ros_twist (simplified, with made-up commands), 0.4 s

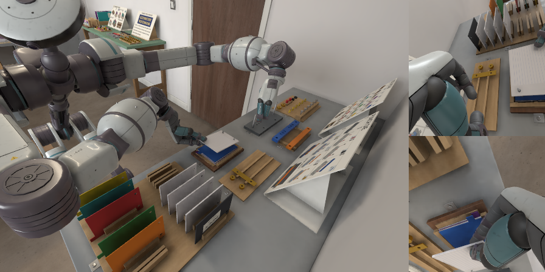R 567 296 70, 85 50 -19, -28 11 -95, 0, tips 19 47 152, 26 64 155, 9 56 79. L 713 488 161, 0 0 -100, -38 93 0, 12, tips 24 -35 133, 26 -81 135, 8 -54 93. Base. Camera 948 -196 584, -47 63 -62, 77 64 6

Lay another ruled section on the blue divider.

right_twist: {linear: {x: 0.000, y: -0.002, z: -0.012}, angular: {x: 0.00, y: 0.00, z: 0.00}}
right_gripper: {position: 0.000}
right_thumb: {thumb_x: 0.000, thumb_y: 0.000, thumb_z: 0.000}
right_index: {index_x: 0.000, index_y: 0.000, index_z: 0.000}
right_middle: {middle_x: 0.000, middle_y: 0.000, middle_z: 0.000}
left_twist: {linear: {x: 0.000, y: 0.000, z: 0.000}, angular: {x: 0.00, y: 0.00, z: 0.00}}
left_gripper: {position: 0.012}
left_thumb: {thumb_x: 0.000, thumb_y: 0.000, thumb_z: 0.000}
left_index: {index_x: 0.000, index_y: 0.000, index_z: 0.000}
left_middle: {middle_x: 0.000, middle_y: 0.000, middle_z: 0.000}
cmd_vel: {linear: {x: 0.000, y: 0.000}, angular: {z: 0.000}}
